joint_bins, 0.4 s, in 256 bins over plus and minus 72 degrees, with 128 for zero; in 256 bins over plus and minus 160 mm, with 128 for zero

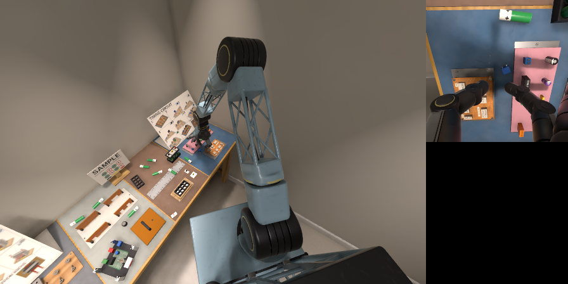R joints 3 45 13 108 -17 28 -17, 692 79 79, 1 2 -100, 79 61 2, 28, tips 0 -27 176, 30 125 157, 0 24 178, -30 124 157. Torso joints 599. Base. Camera 15 184 924, 62 -17 -77, -26 -97 0

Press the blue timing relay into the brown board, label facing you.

111 127 111 127 150 127 177 46 128 128 128 128 128 128 128 128 128 128 128 128 128 128 128 128
